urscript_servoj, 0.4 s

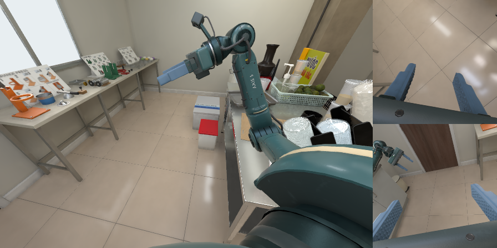R joints 53 43 -2 111 -81 89 -3, 454 -197 474, 40 83 -40, 86 -49 -15, 110. L joints 42 58 -16 92 -90 90 -83, 512 349 273, 33 -51 -79, -90 7 -42, 60. Torso joints 441. Base. Head -32 36. Camera 104 -46 584, 68 -43 -59, -53 -85 0
servoj([0.9237, 0.7424, -0.0378, 1.9390, -1.4173, 1.5586, -0.0573]) # right
rq_move(0) # right
servoj([0.7329, 1.0150, -0.2837, 1.5985, -1.5622, 1.5760, -1.4547]) # left
rq_move(115) # left
set_torso([0.441])
set_base([0.000, 0.000, 0.0000])
set_head([-0.5594, 0.6295])

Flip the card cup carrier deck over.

servoj([0.7304, 1.0162, -0.2818, 1.5998, -1.5613, 1.5740, -1.4550]) # left
set_base([0.102, 0.018, -0.1120])
